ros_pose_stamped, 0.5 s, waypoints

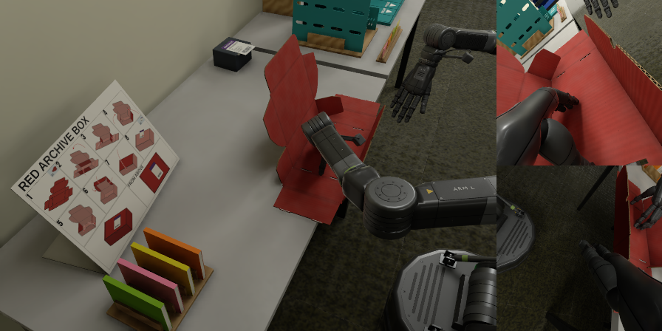R 375 -285 822, -6 -23 -97, 25 94 -24, 27, tips 56 104 74, 27 143 97, 4 150 107, -18 145 98, -39 121 88. L 568 60 795, 1 -3 -100, -15 99 -3, 96, tips 15 12 122, 21 -105 124, 4 -106 125, -12 -107 122, -28 -105 102. Base. Camera 327 964 1647, 35 -63 -69, -89 -46 -3
right_pose: {position: {x: 0.3749, y: -0.2854, z: 0.8222}, orientation: {x: -0.131, y: -0.984, z: 0.120, w: 0.014}}
right_gripper: {position: 0.0273}
right_thumb: {thumb_x: 0.0556, thumb_y: 0.1043, thumb_z: 0.0739}
right_index: {index_x: 0.0268, index_y: 0.1433, index_z: 0.0968}
right_middle: {middle_x: 0.0043, middle_y: 0.1499, middle_z: 0.1065}
right_ring: {ring_x: -0.0179, ring_y: 0.1448, ring_z: 0.0977}
right_little: {little_x: -0.0393, little_y: 0.1207, little_z: 0.0881}
left_pose: {position: {x: 0.5682, y: 0.0603, z: 0.7950}, orientation: {x: -0.077, y: 0.997, z: -0.017, w: 0.005}}
left_gripper: {position: 0.0960}
left_thumb: {thumb_x: 0.0150, thumb_y: 0.0124, thumb_z: 0.1221}
left_index: {index_x: 0.0208, index_y: -0.1051, index_z: 0.1244}
left_middle: {middle_x: 0.0041, middle_y: -0.1062, middle_z: 0.1253}
left_ring: {ring_x: -0.0122, ring_y: -0.1073, ring_z: 0.1218}
left_little: {little_x: -0.0284, little_y: -0.1047, little_z: 0.1021}
base: {forward: 0.0000, left: 0.0000, turn_left: 0.000}

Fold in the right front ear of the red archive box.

right_pose: {position: {x: 0.4312, y: -0.3002, z: 0.8329}, orientation: {x: -0.093, y: -0.987, z: 0.127, w: 0.012}}
right_gripper: {position: 0.0269}
right_thumb: {thumb_x: 0.0556, thumb_y: 0.1046, thumb_z: 0.0740}
right_index: {index_x: 0.0267, index_y: 0.1433, index_z: 0.0969}
right_middle: {middle_x: 0.0043, middle_y: 0.1531, middle_z: 0.1022}
right_ring: {ring_x: -0.0178, ring_y: 0.1448, ring_z: 0.0977}
right_little: {little_x: -0.0397, little_y: 0.1230, little_z: 0.0847}
left_pose: {position: {x: 0.5668, y: 0.0626, z: 0.7822}, orientation: {x: -0.075, y: 0.997, z: -0.014, w: 0.001}}
left_gripper: {position: 0.0880}
left_thumb: {thumb_x: 0.0121, thumb_y: 0.0067, thumb_z: 0.1231}
left_index: {index_x: 0.0208, index_y: -0.1057, index_z: 0.1242}
left_middle: {middle_x: 0.0038, middle_y: -0.1002, middle_z: 0.1270}
left_ring: {ring_x: -0.0121, ring_y: -0.1072, ring_z: 0.1218}
left_little: {little_x: -0.0283, little_y: -0.1044, little_z: 0.1024}
